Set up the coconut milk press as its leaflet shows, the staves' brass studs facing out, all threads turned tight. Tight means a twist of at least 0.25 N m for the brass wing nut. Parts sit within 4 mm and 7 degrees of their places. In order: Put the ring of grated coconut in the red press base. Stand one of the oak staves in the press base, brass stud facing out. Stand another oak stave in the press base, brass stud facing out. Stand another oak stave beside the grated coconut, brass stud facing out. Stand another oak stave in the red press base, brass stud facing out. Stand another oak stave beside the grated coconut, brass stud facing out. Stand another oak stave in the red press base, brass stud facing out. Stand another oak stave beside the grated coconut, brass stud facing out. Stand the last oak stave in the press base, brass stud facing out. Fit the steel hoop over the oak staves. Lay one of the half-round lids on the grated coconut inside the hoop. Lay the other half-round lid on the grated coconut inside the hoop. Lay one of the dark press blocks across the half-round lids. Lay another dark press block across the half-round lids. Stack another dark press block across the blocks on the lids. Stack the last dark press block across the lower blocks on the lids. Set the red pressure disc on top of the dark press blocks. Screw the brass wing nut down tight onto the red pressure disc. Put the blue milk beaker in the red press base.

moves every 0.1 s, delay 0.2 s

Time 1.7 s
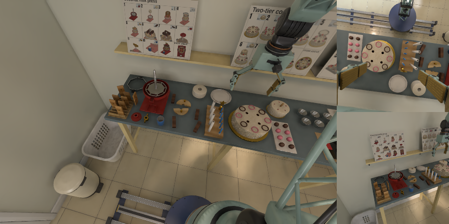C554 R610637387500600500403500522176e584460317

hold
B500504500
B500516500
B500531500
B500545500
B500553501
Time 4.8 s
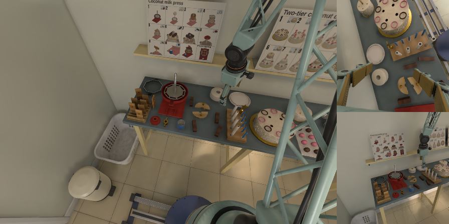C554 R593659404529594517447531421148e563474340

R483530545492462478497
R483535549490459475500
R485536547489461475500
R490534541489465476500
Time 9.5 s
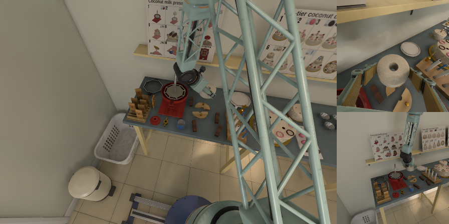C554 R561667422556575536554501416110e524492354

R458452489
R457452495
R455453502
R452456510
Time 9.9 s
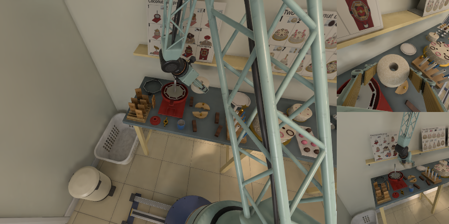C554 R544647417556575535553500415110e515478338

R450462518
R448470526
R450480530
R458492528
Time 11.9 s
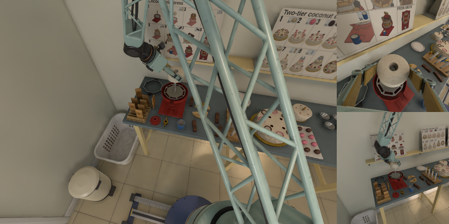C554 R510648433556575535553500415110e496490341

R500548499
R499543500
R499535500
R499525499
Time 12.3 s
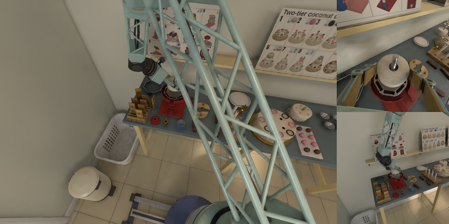C554 R510668433557575535553499415110e491503350

R500517499
R500509499
R500504500500500501516
R500501500
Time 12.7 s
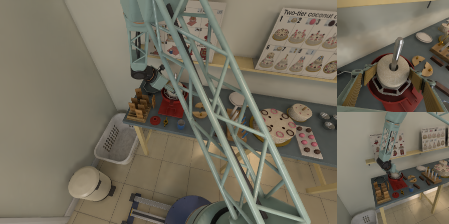C554 R510676433556575535553500415110e489509354

hold
hold
hold
hold
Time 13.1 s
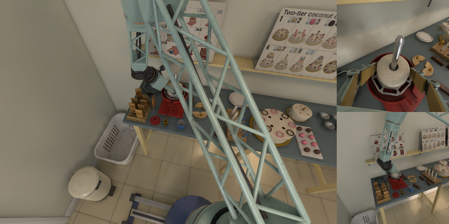C554 R510676433556575535553500415126e489509354

R499499500
R495494497
R490487494
R486480490
R483477489
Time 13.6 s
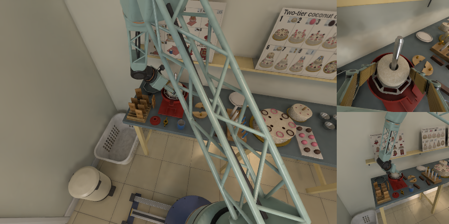C554 R508674432556575535553500415126e489507352

R482477489499501501500
R482480490499502503492
R483488494499505507500
R482497495499509512469
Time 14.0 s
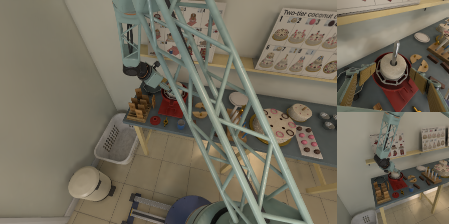C554 R501664427554576535553501415126e487499345

R472505496498515520500
R462508494497520526462
R456507493495523527500
R453507493494523526500
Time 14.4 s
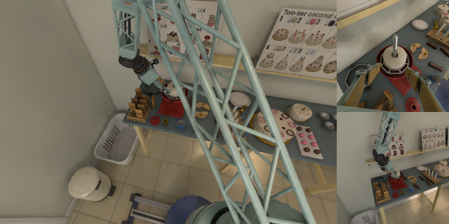C554 R489665425540588524533511406084e490495344

R452506493493522525476
R452505493493522523500
R454506495492522521466
R465508497493518516500
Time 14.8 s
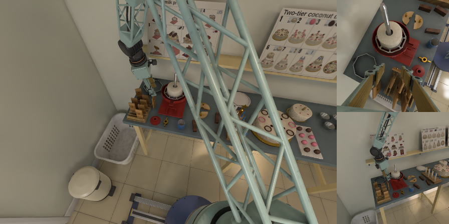C554 R470667421515598508498509400049e494495346

R479511499495513511491
R491512499
R497512500499502504500
R500508500500501502500
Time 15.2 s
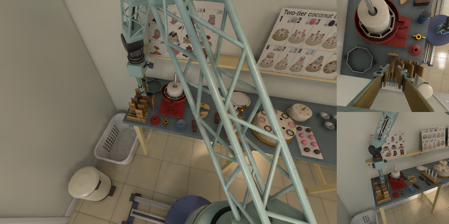C554 R459671420502600500478500402027e494500349

hold
hold
hold
R501504501
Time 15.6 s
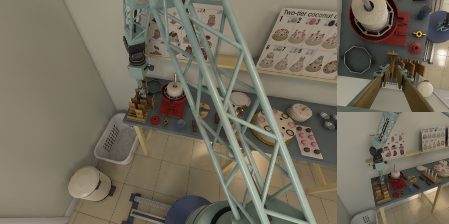C554 R459673420501600500477500403027e495500350

R501508502500499501500
R501514502
R500516501
R500516500
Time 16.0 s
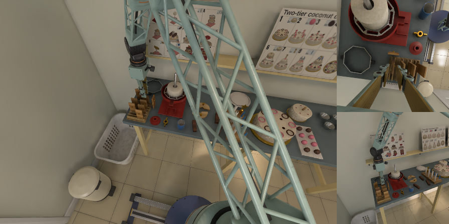C554 R460676421500600500478500402027e495502352

R500513500
R500508500
R499503500501500500473
hold
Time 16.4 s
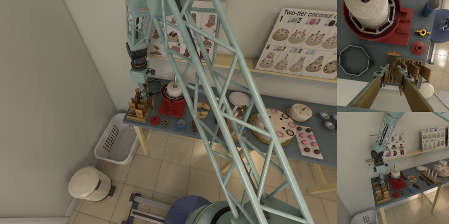C554 R460681421500600500478500402026e494506354

hold
hold
hold
hold
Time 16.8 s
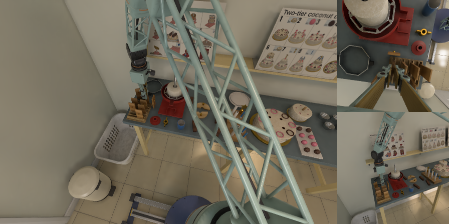C554 R459682421500600500478500402009e493506354

R501499500
R501493500
R500485500
R500476499
R500470500
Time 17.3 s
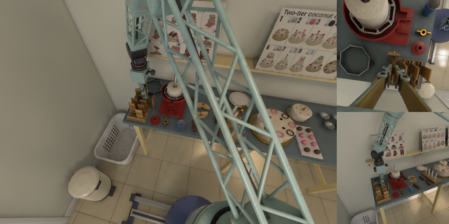C554 R460679421500600501478501402009e494504353

R504459500
R509450500
R520451497
R530459495
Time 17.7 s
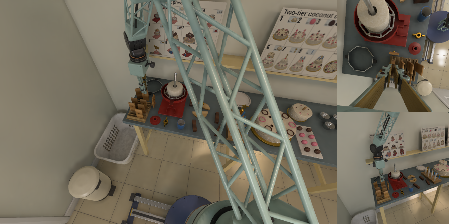C554 R461662421500600501478501402009e498493346

R543471493
R554479490
R560491491
R561499492
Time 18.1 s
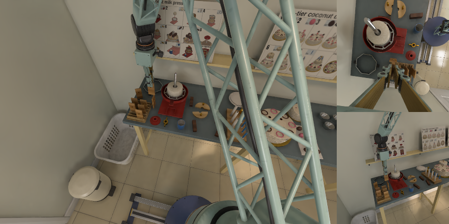C554 R478649418499600501478501402009e511481339

R558508495
R553512498
R538515502
R522516504
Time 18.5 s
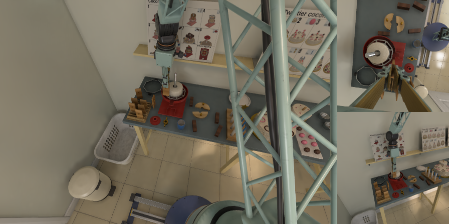C554 R502650416498600501478500402009e524477340

R509515506
R503513507500500498500
R501508505
R500504502
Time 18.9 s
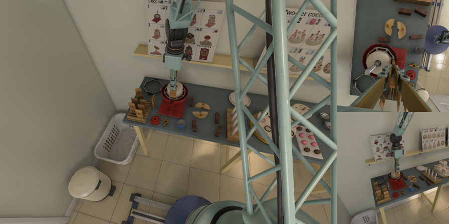C554 R508656418500600500478500403009e527481344

hold
hold
hold
R500501499
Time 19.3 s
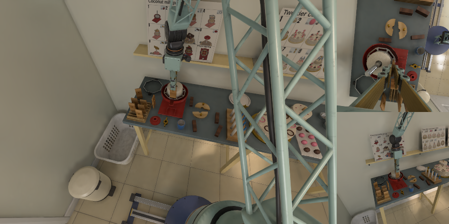C554 R508657418500600500478500403009e526481345

R500503500500501501500
R500505500
R500506500
R500506500
R500506500501500500500
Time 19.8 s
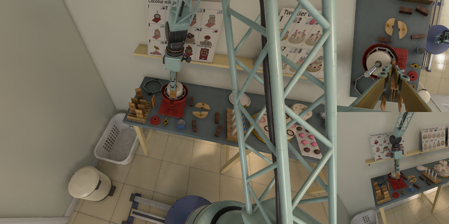C554 R508658418499600500477500403009e526482346

R500506499
R500506500
R500506500
R500505500
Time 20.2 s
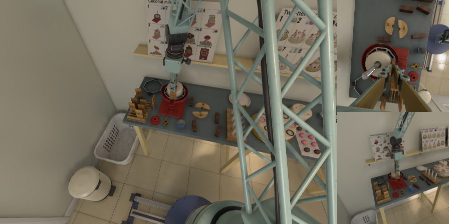C554 R508661418499600501477501403009e526483347

R500502500
hold
hold
R500500500500500500513
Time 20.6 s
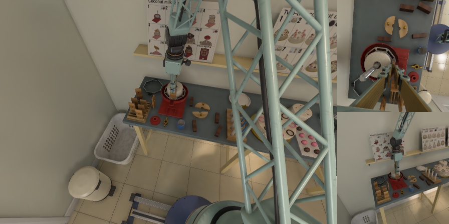C554 R508662418499600501477501403009e526484347

hold
hold
hold
R500498500
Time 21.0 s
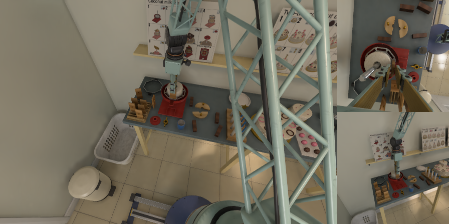C554 R508662418499600501477501403022e526484347

R500492500
R500485500
R499482500
R496482500
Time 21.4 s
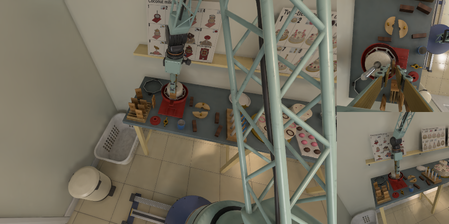C554 R508659418499600501477501403022e526482346

R486484499
R473487496499500500503
R457495493
R446503492
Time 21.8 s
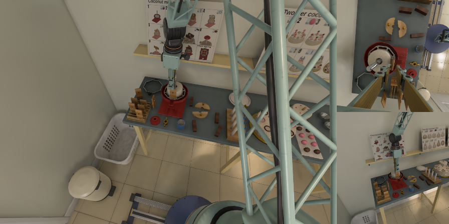C554 R502652417499600501477501403023e524479342

R440512491
R441520490
R443525490500500500500
R446527491
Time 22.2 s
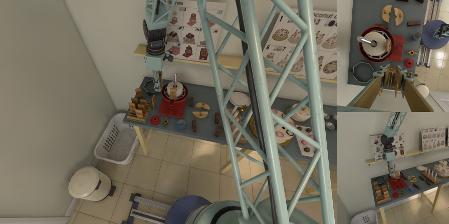C554 R479656414500600500477500403025e509484341

R452529492500499501500
R463529494
R479524497
R492517499
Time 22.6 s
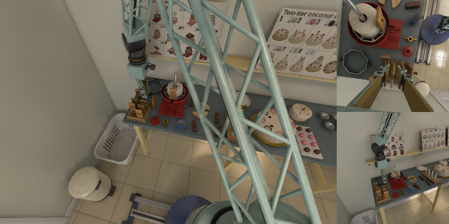C554 R459668410502600500478500403025e494493344

R500509500
R501503500
hold
hold
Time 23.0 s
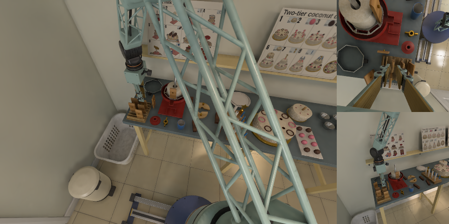C554 R457673410501600500478500403025e492496345

R500504501
R500509501
R500514501
R500516501
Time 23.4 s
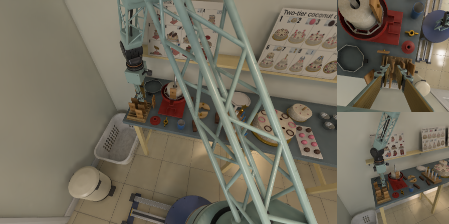C554 R457674410500600500478500403025e492497346

R500515500
R500514500
R500508500
R500503500500500501475
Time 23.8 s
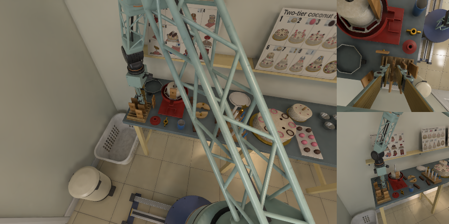C554 R457681410500600500478500403025e491501349

hold
hold
hold
hold
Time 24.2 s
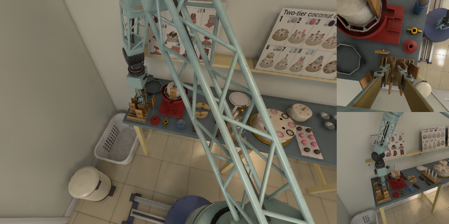C554 R457682410499600500478500403015e491502349

hold
R500499500
R500493500
R500486500
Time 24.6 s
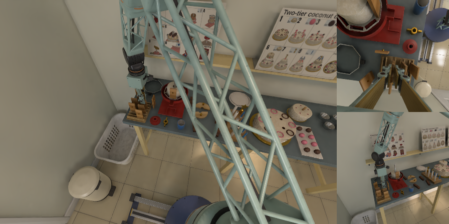C554 R457681410499600500478500403009e491502349

R500481499500502499500
R501479499500506499500
R506472496500516500500
R512463494500526500500
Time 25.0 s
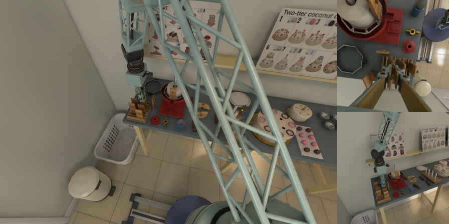C554 R457674410500600500474500403009e492497346

R521455497499536500500
R528454506498543500500
R535461517498545500500
R539471528499545500500
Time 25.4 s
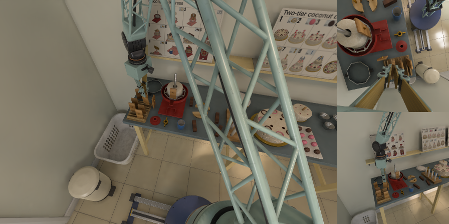C554 R465657410499600501432500427009e501484339

R541483539499543499500
R542492546499541499500
R540502547500537499500
R537509544501533499500
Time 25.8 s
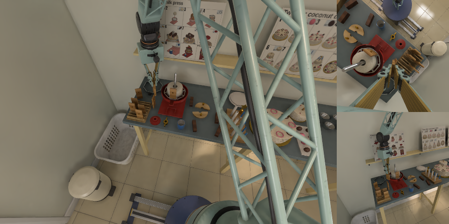C554 R482648424499600499402499481009e513484343

R529514532502525499500
R520517518502518499500
R512516506
R508514500502503499500
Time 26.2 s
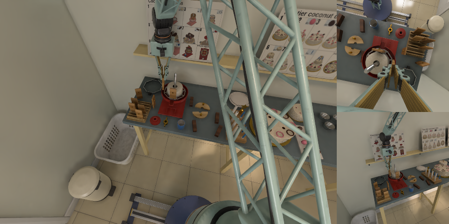C554 R494653437499600499402499520009e520491352

R504509499
hold
R500500500
hold
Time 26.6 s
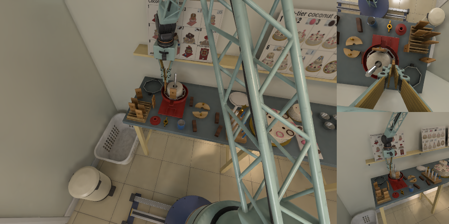C554 R496657438500600500403499523009e520492353

hold
hold
R500501501
R500503501500500499500
R500505501
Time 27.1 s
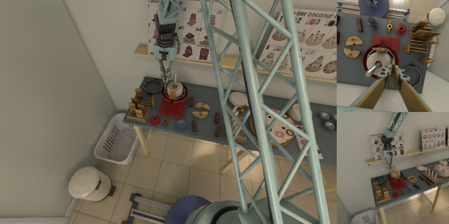C554 R496657438500600500403500523009e520493354

R499505500
R500505500501500500500
R500506500
R500506500
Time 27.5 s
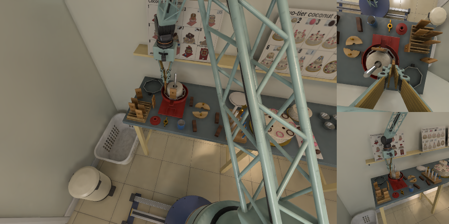C554 R496659438501600501403501523009e519494354

R500506500
R500506499
R500506500
hold
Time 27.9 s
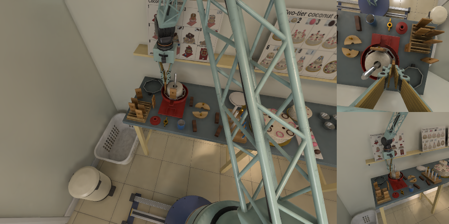C554 R496661438501600501403500523009e519495355

hold
R500501500500500500513
hold
hold
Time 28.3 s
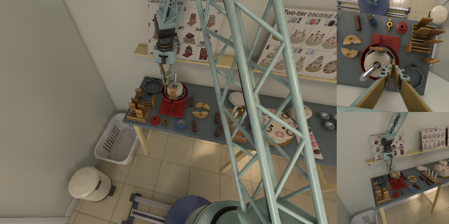C554 R496662438501600501403500523009e519496356

hold
hold
R500495500
R500488500
R500482499
